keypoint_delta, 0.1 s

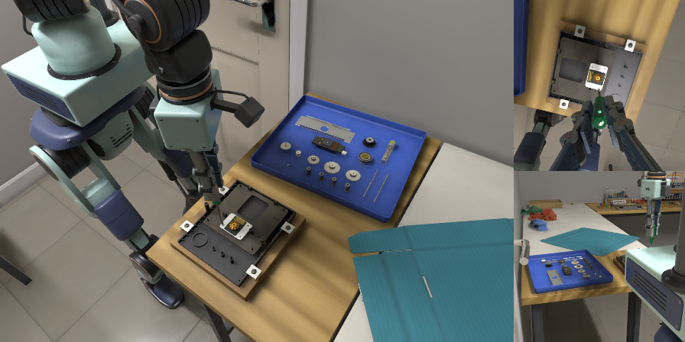R -98 425 345, 1 100 -1, -12 -1 -99, 16. Base. Camera 585, -5 75 65, 100 6 0

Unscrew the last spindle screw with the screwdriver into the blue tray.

R501502500487500483509500517 B500500500
